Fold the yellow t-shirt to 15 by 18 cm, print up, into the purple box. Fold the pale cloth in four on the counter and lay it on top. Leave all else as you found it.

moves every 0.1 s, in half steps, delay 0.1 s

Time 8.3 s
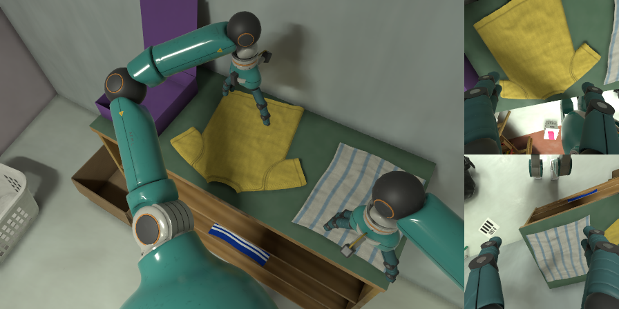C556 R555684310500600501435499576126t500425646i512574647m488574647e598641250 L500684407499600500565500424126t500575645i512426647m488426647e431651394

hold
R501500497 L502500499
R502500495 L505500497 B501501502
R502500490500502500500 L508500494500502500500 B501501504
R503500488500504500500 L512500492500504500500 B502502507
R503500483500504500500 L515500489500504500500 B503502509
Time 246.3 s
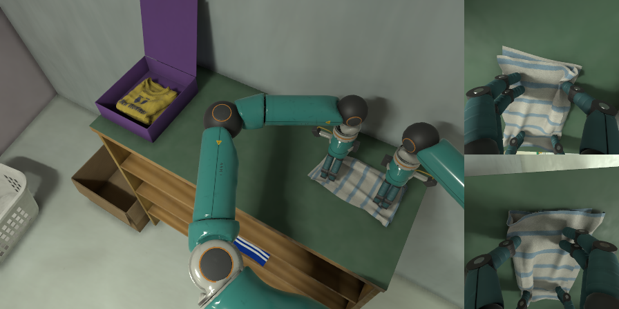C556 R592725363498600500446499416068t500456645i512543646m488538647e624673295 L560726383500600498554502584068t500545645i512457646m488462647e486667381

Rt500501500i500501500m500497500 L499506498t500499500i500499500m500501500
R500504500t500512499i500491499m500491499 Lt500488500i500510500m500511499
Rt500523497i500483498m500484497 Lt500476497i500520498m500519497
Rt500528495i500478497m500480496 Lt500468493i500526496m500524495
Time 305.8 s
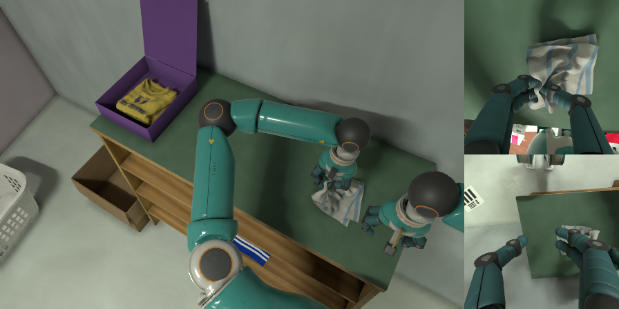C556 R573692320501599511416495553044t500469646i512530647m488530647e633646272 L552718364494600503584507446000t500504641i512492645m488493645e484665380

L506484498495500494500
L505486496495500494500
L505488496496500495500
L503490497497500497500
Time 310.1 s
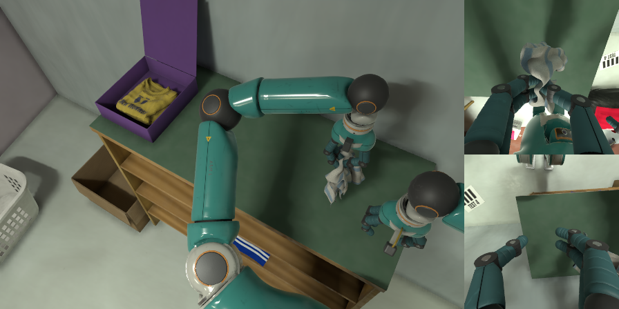C556 R573692320501599511416495553044t500469646i512530647m488530647e633646272 L555686362500600500585500447000t500504641i512492645m488493645e486652376

L497462500e504478489
L498460501500502500500
L498462501
L497462500
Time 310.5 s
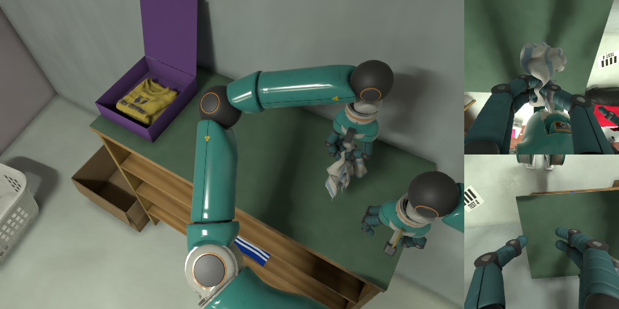C556 R573692320501599511416495553044t500469646i512530647m488530647e633646272 L555677362500600500584500446000t500504641i512492645m488493645e487646373

L499464498501500502500
L499468498
L498476501
L498482501
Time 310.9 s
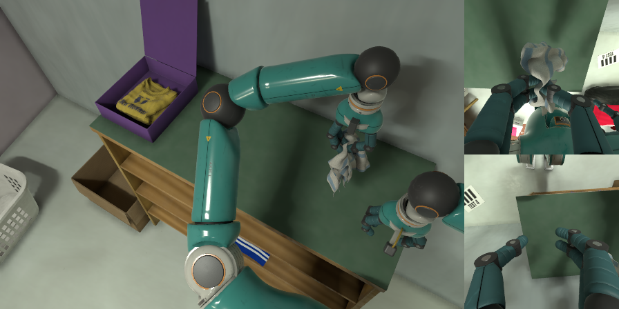C556 R573692320501599511416495553044t500469646i512530647m488530647e633646272 L555670362500600500584501446000t500504641i512492645m488493645e488644371

L500490500
hold
hold
hold
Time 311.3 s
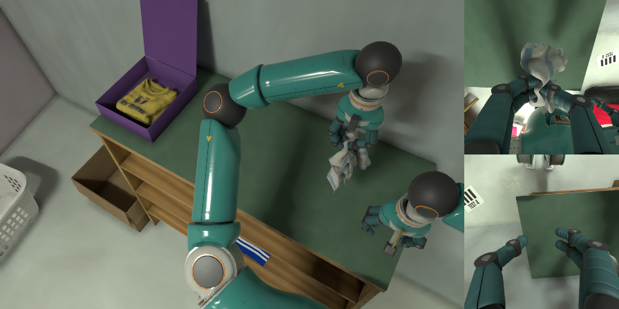C556 R573692320501599511416495553044t500469646i512530647m488530647e633646272 L555669362500600501584501446000t500504641i512492645m488493645e489643371

hold
hold
B500502500
B500505500
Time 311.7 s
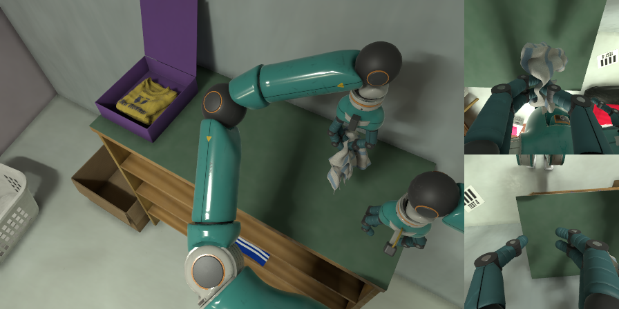C556 R573692320501599511416495553044t500469646i512530647m488530647e633646272 L555669362500600501584501446000t500504641i512492645m488493645e489643371

B499508500
B499510500
B499512500
B499514500
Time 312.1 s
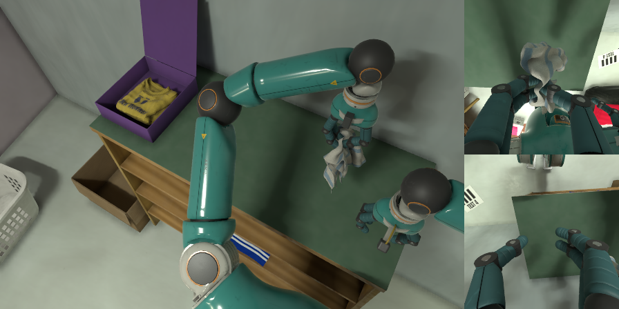C556 R569692322501599511416495553044t500469646i512530647m488530647e630646274 L551669364500600501584501446000t500504641i512492645m488493645e485643373

B499517500
B498519500
B498521499
B498523499
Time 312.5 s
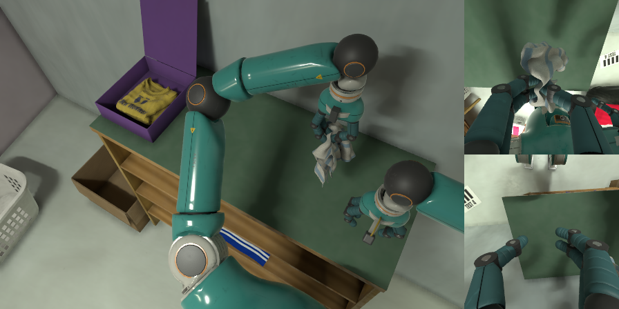C556 R563692326501599511416495553044t500469646i512530647m488530647e625646277 L545669368500600500584501446000t500504641i512492645m488493645e481643376

B498525500
B498527500
B498529500
B498530500
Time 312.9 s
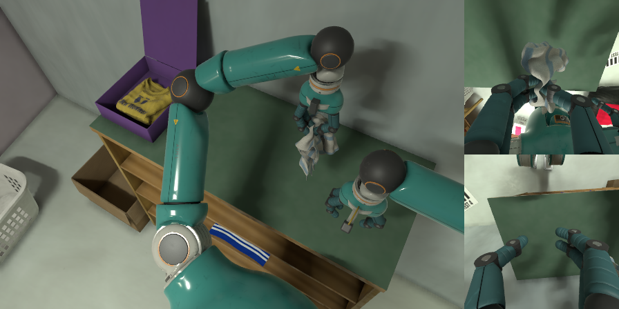C556 R553692332501599511416495553044t500469646i512530647m488530647e614646284 L535669375500600501584501446000t500504641i512492645m488493645e469643384

B497532500
B497533499
B497535499
B497536500
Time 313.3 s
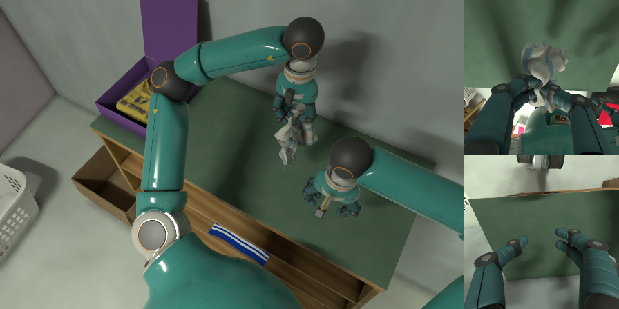C556 R541692340501599511416495554044t500469646i512530647m488530647e602646292 L523669382500600501584501446000t500504641i512492645m488493645e457643392

B497537500
B497538499
B497539499
B497540500
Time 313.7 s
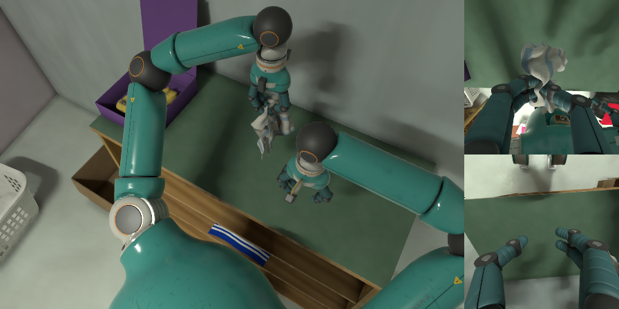C556 R529692347501599511416495554044t500469646i512530647m488530647e591646298 L511669390500600501584501446000t500504641i512492645m488493645e447643398

B497540500
B496540500
B496541499
B497541499
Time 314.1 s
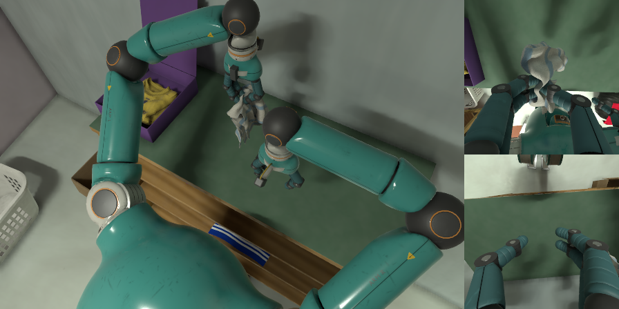C556 R513692358501599511416495554044t500469646i512530647m488530647e573646310 L495669400500600501584501446000t500504641i512492645m488493645e429643410

B497541499
B497541500
B497540500
B497540500
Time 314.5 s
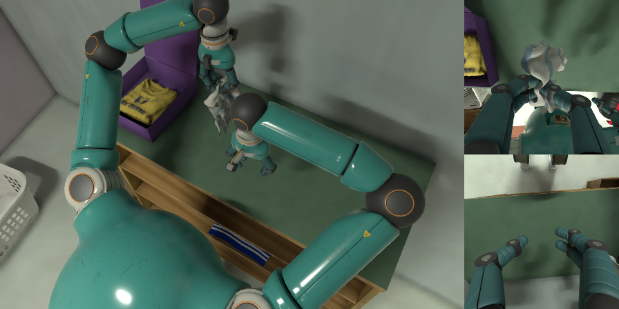C556 R500692366501599511416495554044t500469646i512530647m488530647e562646317 L482669409500600501584501446000t500504641i512492645m488493645e418643417

B496540499
B496539499
B497537500
B497536500
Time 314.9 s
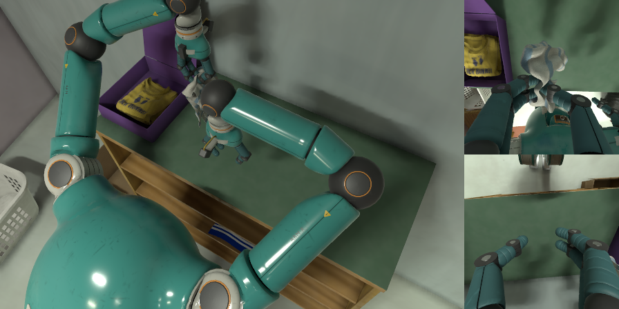C556 R484692376501599511416495554044t500469646i512530647m488530647e544646328 L466669419500600501584501445000t500504641i512492645m488493645e401643429

B497536500
B497535499
B498533500
B498531500
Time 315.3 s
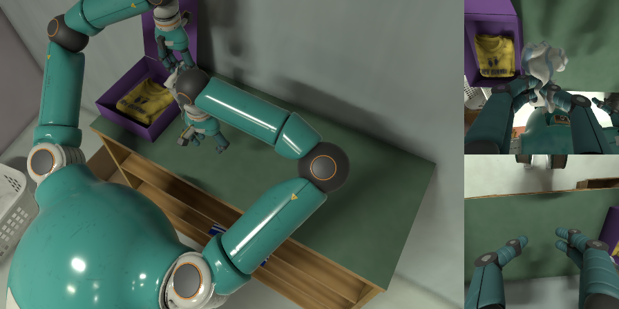C556 R471692385501599511416495554044t500469646i512530647m488530647e532646336 L453669427500600500584501445000t500504641i512492645m488493645e388643437

B498530500
B497528499
B497526499
B498524500
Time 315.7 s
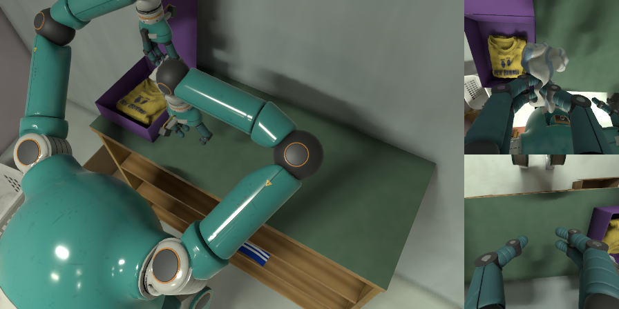C556 R462692391501599510416495554044t500469646i512530647m488530647e524646341 L445669433500600500584501445000t500504641i512492645m488493645e380643442

B499522500
L501500502 B499520500
B498518500
B498516500
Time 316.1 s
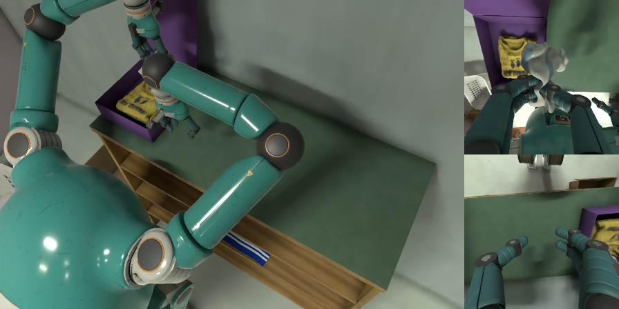C556 R454692396501599510416495554044t500469646i512530647m488530647e514646348 L436669439500600500584501445000t500504641i512492645m488493645e371643448

B499514500
B499511500
B499508500
B500506500
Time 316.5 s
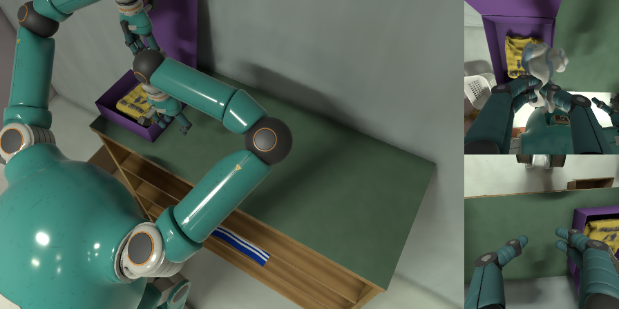C556 R450692399501599510416495554044t500469646i512530647m488530647e510646350 L432669442500600500584501445000t500504641i512492645m488493645e367643451

B500504500
hold
hold
hold
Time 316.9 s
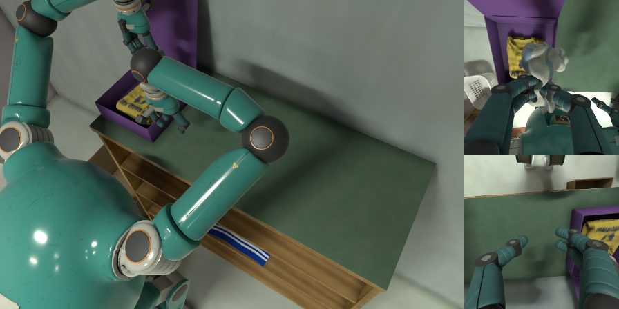C556 R449692399501599510416495554044t500469646i512530647m488530647e509646351 L431669442500600500584501445000t500504641i512492645m488493645e366643451

hold
hold
hold
hold
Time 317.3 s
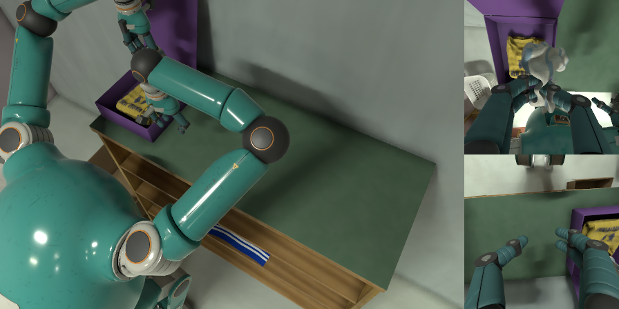C556 R449692399501599511416495554044t500469646i512530647m488530647e509646351 L431669442500600501584501445000t500504641i512492645m488493645e366643451

hold
hold
hold
hold
